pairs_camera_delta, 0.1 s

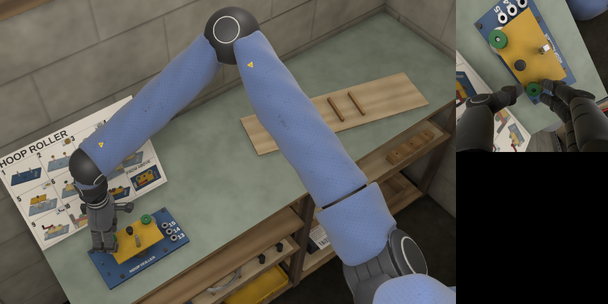R -324 231 1506, 2 61 79, -3 79 -61, 30, tips 0 -27 177, 15 26 178, -15 26 178. Base. Camera 1407, -2 -62 -79

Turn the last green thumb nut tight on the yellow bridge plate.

position x=-1 y=+0 z=+0 rotation rx=-0.5 ry=-15.7 rz=-20.1 grip=-1 thumb thumb_x=+0 thumb_y=+0 thumb_z=+1 index index_x=+0 index_y=+0 index_z=+0 middle middle_x=+0 middle_y=+0 middle_z=+0 | base forward=+0 left=+0 turn_left=+0.0
